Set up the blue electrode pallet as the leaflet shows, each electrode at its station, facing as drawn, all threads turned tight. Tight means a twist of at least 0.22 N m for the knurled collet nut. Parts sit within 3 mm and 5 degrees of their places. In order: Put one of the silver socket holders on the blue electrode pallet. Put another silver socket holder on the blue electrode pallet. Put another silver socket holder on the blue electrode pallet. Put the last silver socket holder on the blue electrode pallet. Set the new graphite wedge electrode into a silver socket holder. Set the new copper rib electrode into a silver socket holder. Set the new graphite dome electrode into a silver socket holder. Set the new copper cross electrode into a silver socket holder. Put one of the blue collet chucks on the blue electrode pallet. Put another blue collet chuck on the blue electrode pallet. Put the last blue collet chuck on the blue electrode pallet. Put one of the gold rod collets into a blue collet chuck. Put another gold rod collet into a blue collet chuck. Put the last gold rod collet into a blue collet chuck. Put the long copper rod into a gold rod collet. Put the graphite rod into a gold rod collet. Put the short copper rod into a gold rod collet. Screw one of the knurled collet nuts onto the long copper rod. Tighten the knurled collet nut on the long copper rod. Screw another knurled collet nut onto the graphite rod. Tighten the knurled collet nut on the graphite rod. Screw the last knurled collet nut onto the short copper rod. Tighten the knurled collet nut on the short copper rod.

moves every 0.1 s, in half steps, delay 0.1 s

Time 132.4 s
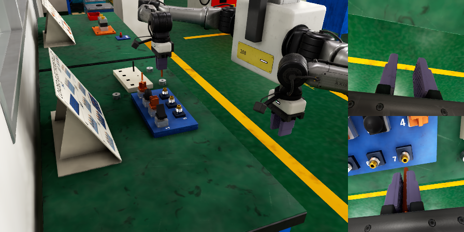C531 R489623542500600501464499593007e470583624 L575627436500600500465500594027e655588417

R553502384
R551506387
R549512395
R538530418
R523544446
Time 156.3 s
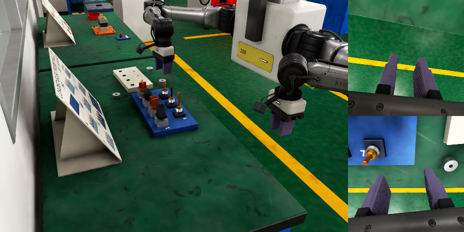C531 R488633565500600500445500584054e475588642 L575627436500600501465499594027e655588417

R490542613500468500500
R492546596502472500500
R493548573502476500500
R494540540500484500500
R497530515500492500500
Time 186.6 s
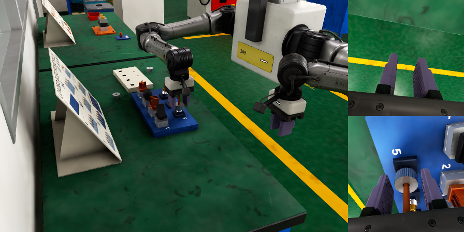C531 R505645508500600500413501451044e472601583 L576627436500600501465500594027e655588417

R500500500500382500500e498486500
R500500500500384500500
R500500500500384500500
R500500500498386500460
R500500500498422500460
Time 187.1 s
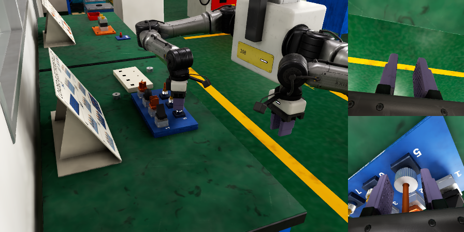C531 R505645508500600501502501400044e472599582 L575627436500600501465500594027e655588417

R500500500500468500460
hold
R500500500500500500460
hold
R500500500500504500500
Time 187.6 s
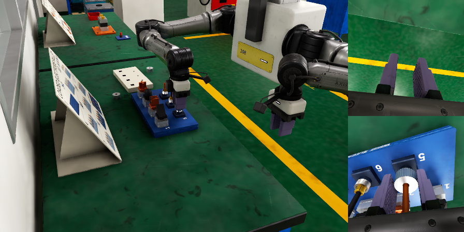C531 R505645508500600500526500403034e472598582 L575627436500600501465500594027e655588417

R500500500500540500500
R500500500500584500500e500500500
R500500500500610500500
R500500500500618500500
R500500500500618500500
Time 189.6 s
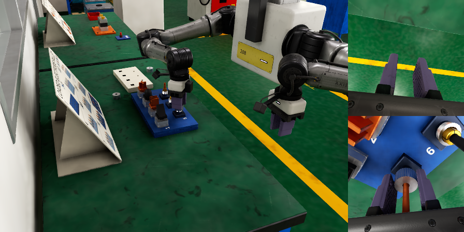C531 R504646508500600500546500589033e473609583 L576627436500600501465500594027e655588417

R500500500500578500500
R500500500500532500500
hold
hold
R500500500500500500511
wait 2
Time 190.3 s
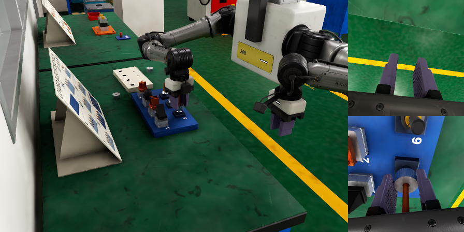C531 R504646508500600500581500559033e474612583 L575627436500600501465500594027e655588417

hold
hold
hold
R500500500500496500500
R500500500500460500500
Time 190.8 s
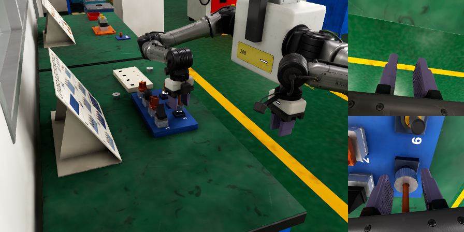C531 R505646508500600500580500560044e474612583 L575627436500600501465500594027e655588417

R500500500500416500500e496482501
R500498500500390500500
R500498500500382500500
R500500500500382500500
R500500500500382500500
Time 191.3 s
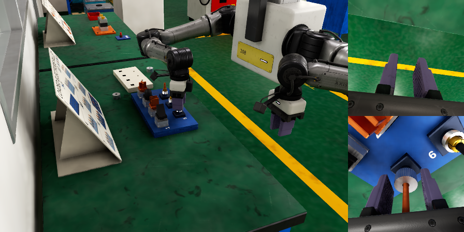C531 R505645508500600500509500600044e473608583 L575627436500600501465500594027e655588417

R500500500500382500500e496482501
R500500500500382500500
R500500500500382500500
R500500500502382500500
R500500500502382500500
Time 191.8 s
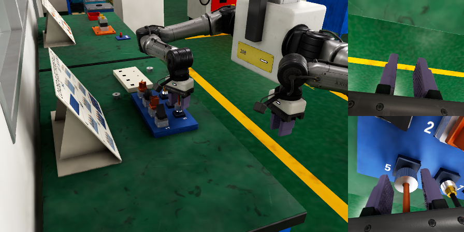C531 R505646508500600500416500555044e473605583 L575627436500600501465500594027e655588417

R500500500500382500500e498482498
R500500500500382500500
R500500500500382500500
R500498500500382500500
R500500500500382500500
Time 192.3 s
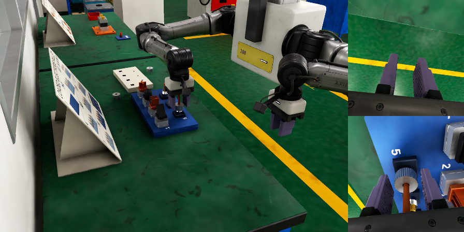C531 R505646508500600500413500451044e472601582 L575627436500600501465500594027e655588417

R500500500500382500500
R500500500500382500500e498484500
R500500500500382500500
R500500500500382500500
R500500500500382500500
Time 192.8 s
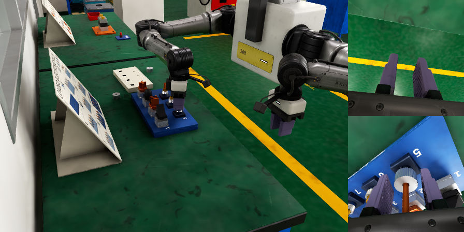C531 R505646508500600500503500400044e472598582 L575627436500600501465500594027e655588417

R500500500500384500460
R500500500500420500460
R500500500500468500460
R500500500500494500500
R500500500500500500464
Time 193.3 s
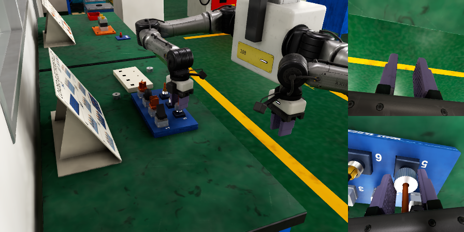C531 R505646508499600500565500424034e472597582 L575627436500600501465500594027e655588417

hold
R500500500500504500500
R500500500500538500500
R500500500500582500500e500500500
R500500500500606500500
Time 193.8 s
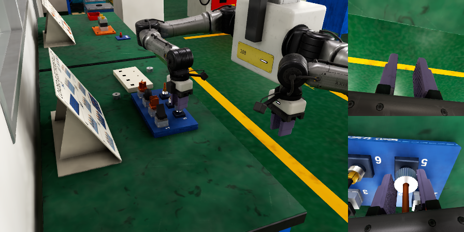C531 R505646508500600500550500413033e472598582 L576627436500600501465500594027e655588417

R500500500500612500500
R500500500500612500500
R500500500500612500500
R500500500500612500500e502504498
R500500500500612500500
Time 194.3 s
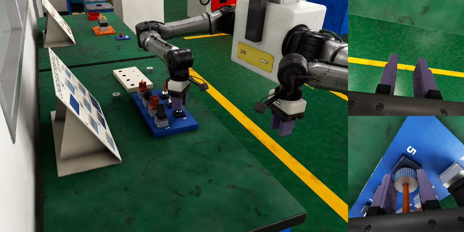C531 R505646508500600500451500413033e472600582 L576627436500600501465500594027e655588417

R500500500500614500500
R500500500500614500500
R500500500500612500500
R500500500500612500500e502506498
R500500500500612500500
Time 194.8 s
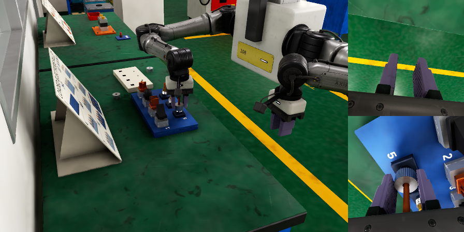C531 R505646508500600500400500497033e472602582 L576627436500600501465500594027e655588417

R500500500500612500500
R500500500500614500500
R500500500500614500500
R500500500500612500500e502510500
R500500500500610500500
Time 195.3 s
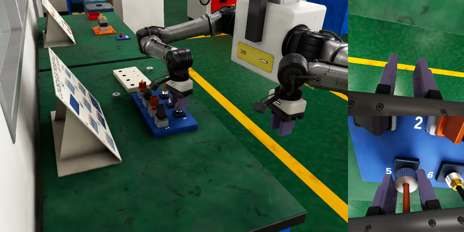C531 R505646508500600500447500585033e473606583 L576627436500600501465500594027e655588417

R500500500500594500500
R500500500500572500500
R500500500500560500500
R500500500500556500500
R500500500500544500500
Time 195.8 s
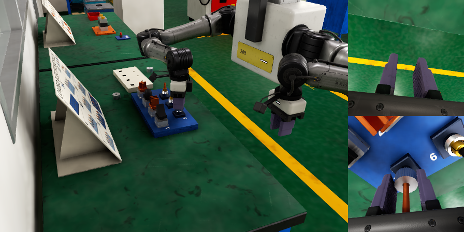C531 R505646508501600500517500599033e473608583 L575627436500600501465500594027e655588417

R500500500500528500500
R500500500500520500500
R500500500500520500500
R500500500500500500500
hold
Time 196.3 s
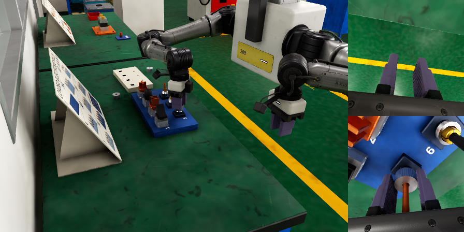C531 R505646508500600500537500593033e474610583 L575627436500600501465500594027e655588417

hold
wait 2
R500500500500502500500
R500500500500514500500
R500500500500524500500
R500500500500520500500
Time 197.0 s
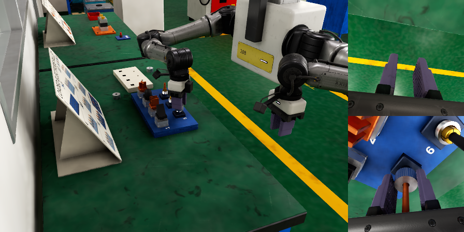C531 R505646508500600500539500592033e474610583 L576627436500600501465500594027e655588417

hold
hold
R500500500500518500500
R500500500500534500500
R500500500500540500500
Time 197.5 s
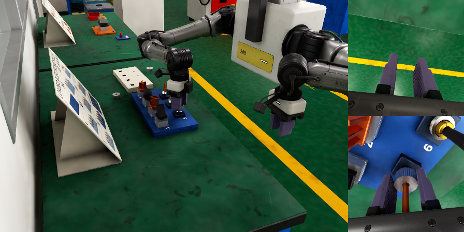C531 R505646508500600500551500586034e474611583 L575627436500600501465500594027e655588417

R500500500500538500500
R500500500500538500500
R500500500500534500500
R500500500500522500500
hold
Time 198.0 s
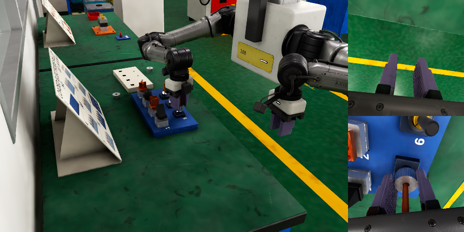C531 R505646508500600500575500566033e474612583 L575627436500600501465500594027e655588417

hold
R500500500500502500513
hold
hold
hold
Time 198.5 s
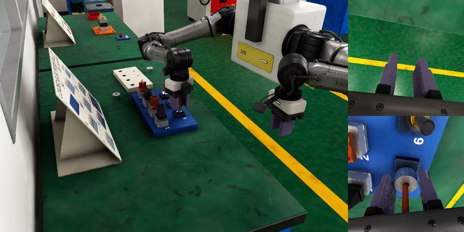C531 R505646507500600500577500564041e474613583 L575627436500600501465500594027e655588417

R500498500
R500488500
R500476500
R500466500
R500460500e493468497
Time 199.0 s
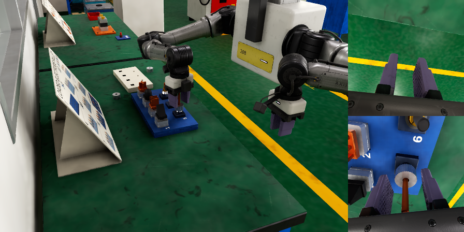C531 R505642508500600500577500564046e474611582 L576627436500600501465500594027e655588417

R500454500e491450496
R495448503500496500508e490438500
R479448515500478500500e489438515
R461452527500458500500e484436540
R443474539500446500500e484458559
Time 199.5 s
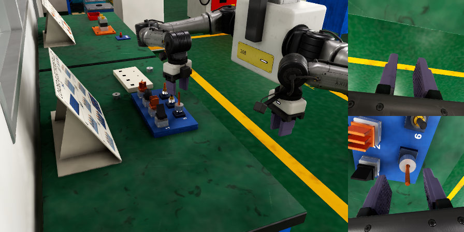C531 R502630509500600500569500572054e472599583 L576627436500600500465500594027e655588417

R434494547500440500500
R431506550502438500500
R432512547500436500500
R430516546500436500500
R431516548500436500500
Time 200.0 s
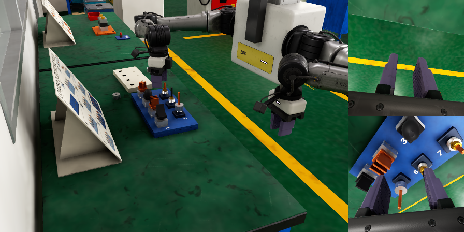C531 R484629521501600500520500598054e469594599 L576627436500600501465500594027e655589417

R431516548500436500500
R432518547500438502500e502498555
R432518547500438502500
R432516547500436500500
R431518548500436500500
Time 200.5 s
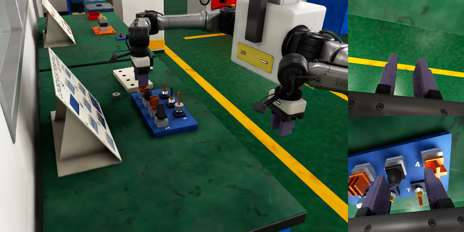C531 R466634534500600500463500593054e469595614 L576627436500600501465500594027e655589417

R430518546500436500500
R432520545500436502500
R434522545500436502500
R434524547500438500500
R438528544500440500500e505500522
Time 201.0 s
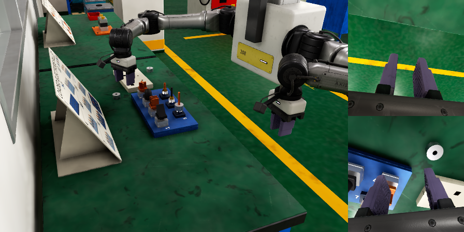C531 R448639546500600500418500557054e470597624 L576627436500600501465500594027e655589417

R448532536500448502500
R460532525500458502500e504516509
R479532515500472500500e503520503
R493524506500484500500e502516502
R498514502
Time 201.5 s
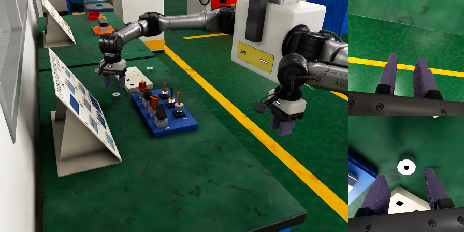C531 R437647554501600500402501522054e471600628 L576627436500600501465500594027e655588417

hold
hold
hold
R500512498
R502526498
R502540500
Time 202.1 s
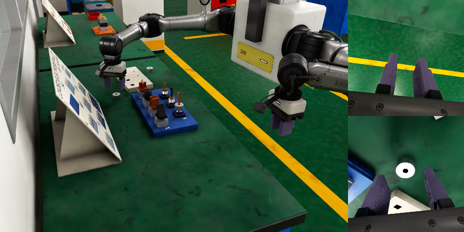C531 R437650554500600500402500521054e472602628 L575627436500600501465500594027e655588417

R502546500
R500540500
R500528500500500500460
R500512500498500500460
R500504500500500500460
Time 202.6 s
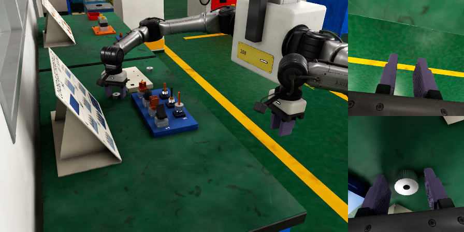C531 R437659554500600500402500521054e472606627 L576627436500600501465500594027e655588417

hold
hold
R500500500500500500460
R500500500500500500464
hold
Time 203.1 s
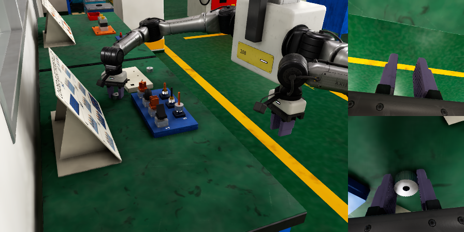C531 R437659554500600500402500521034e472606627 L575627436500600501465500594027e655588417

R500498500
R500488500
R500474500498498500500
R500456500498492500500
R504444499500482500500
R519440492502464500500
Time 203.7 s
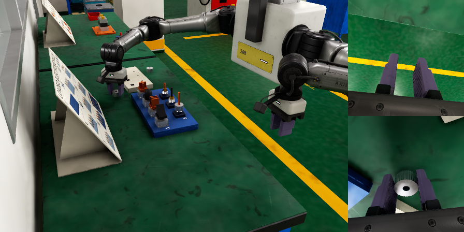C531 R437654554500600499402500518033e472605628 L576627436500600501465500594027e655588417

R533444485502448500500e495470497
R544450478500440500500e495470495
R550456477500438500500
R556460474500436500500
R558462473500436500500
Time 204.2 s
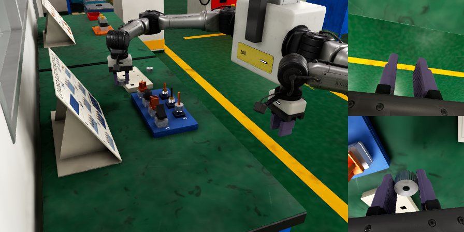C531 R446640550500600500404500473033e471598627 L576627436500600501465500594027e655589417

R559466471500436498500
R562470472500438498500
R562472472500438500500
R562472472500436500500
R561472470500436500500e495480475
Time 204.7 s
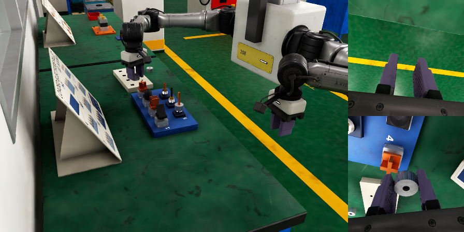C531 R462631542500600500435500424033e470595623 L575627436500600501465500594027e655589417

R561472470500436500500
R561472470500436498500
R563474470500438498500
R564476472500438500500
R564478472500438500500
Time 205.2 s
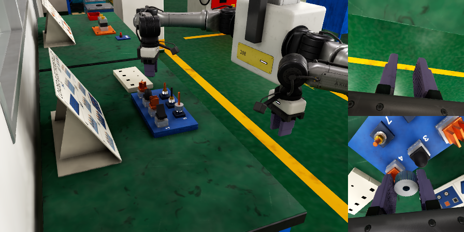C531 R479624535500600500489500401033e469591615 L575627436500600501465500594027e655589417

R563482470500438500500
R561488470500440500500
R552504476500446500500
R537520484500458500500
R519528492500474500500
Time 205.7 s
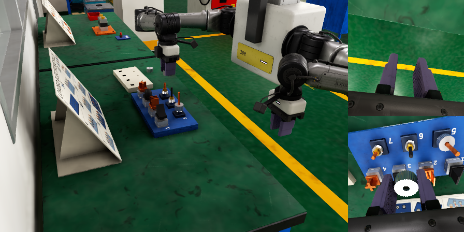C531 R495621527500600500544500410033e468590603 L576627436500600500465500594027e655589417

R505526497500488500500
R500516500
hold
hold
R500506500
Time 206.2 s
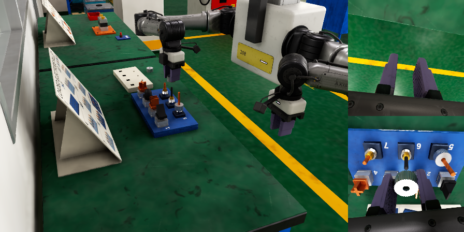C531 R498626526500600500554500416033e469593602 L576627436500600501465500594027e655589417

R500512500
R500524500
R502532500
R502536500e501516504
R500536500e501510504
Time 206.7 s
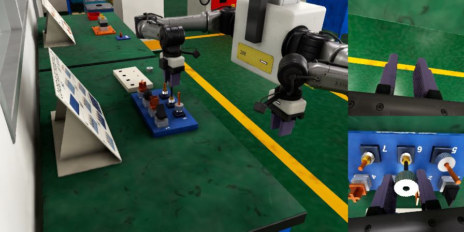C531 R498632526500600500554500416033e469596602 L576627436500600501465500594027e655589417

R498536500e502516502
R500536502e502520502
R500534500
R500534500
R500526500
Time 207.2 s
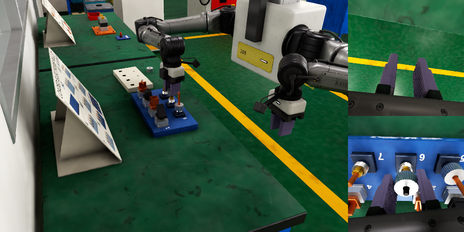C531 R498641526500600500554500416033e469600603 L576627436500600501465500594027e655588417

R500518500
R500512500
R500508500
R500504500
hold
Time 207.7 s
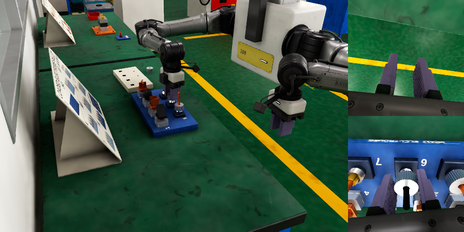C531 R498645526500600500554500416033e469603603 L575627436500600501465500594027e655588417

R500502500
hold
R500502500500508500500
R500502500500546500500
R500502498500588500500
R500502498500610500500
R500502498500614500500
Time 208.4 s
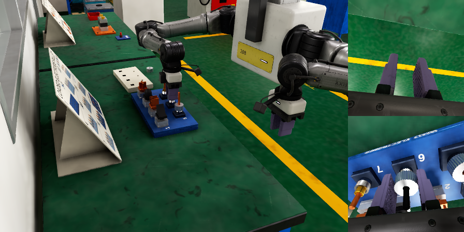C531 R498646526500600500515500401033e470604603 L576627436500600501465500594027e655588417

R500502498500614500500
R500502500500614500500
R500502500500614500500
R500502500500614500500e502508500
R500502500500614500500
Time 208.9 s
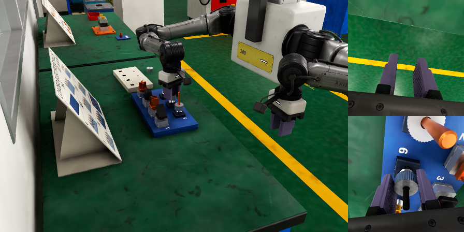C531 R498646526500600500421500438033e470608602 L575627436500600500465500594027e655588417

R500502500500614500500
R500502500500612500500
R500502500500612500500
R500502500500614500500
R500502500500614498500e500504502
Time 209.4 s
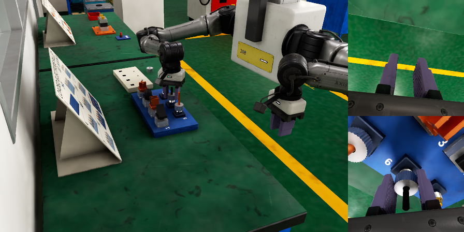C531 R497646526500600500407500537033e471612602 L575627436500600501465500594027e655588417

R500502502500614498500e497484503
R500502502500614500500
R500502502500614500500
R502502502500614500500e504514499
R502502500500612500500
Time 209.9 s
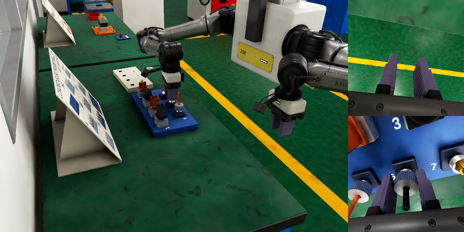C531 R497646526500600500486500599033e471612603 L575627436500600501465500594027e655588417

R502502500500612498500
R502502500500614498500e504516501
R502502500500606500500
R502502500500568500500
hold
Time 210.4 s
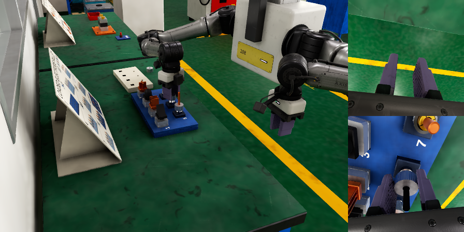C531 R497646527500600500574500567033e472615603 L575627436500600501465500594027e655588417

hold
hold
R502502498500500500511
hold
hold
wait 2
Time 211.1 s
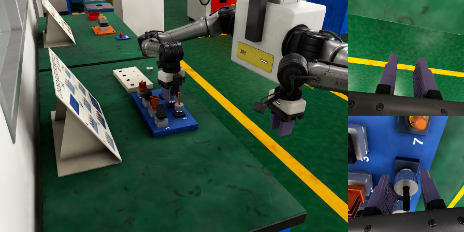C531 R497646526500600499578500563045e472616603 L576627436500600501465500594027e655588417

hold
R500500502500474500500
R500500500500430500500
R500500500500400500500
R498498500500390500500
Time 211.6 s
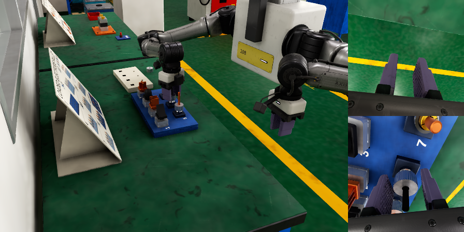C531 R498646526500600500561500579044e472616603 L576627436500600501465500594027e655588417

R500498500500388500500e494478501
R500500500500386500500
R500500500500386500500
R500500500500388500500
R500500500500388500500
